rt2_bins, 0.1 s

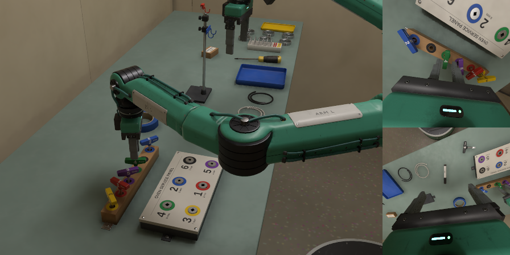R 578 24 326, 0 0 -100, 0 100 0, 110. L 741 359 101, -1 0 -100, -45 89 0, 27. Camera 207 1140 760, 36 -77 -53, -91 -42 0

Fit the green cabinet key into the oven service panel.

0 128 128 128 128 128 128 0 128 128 120 128 129 128 198
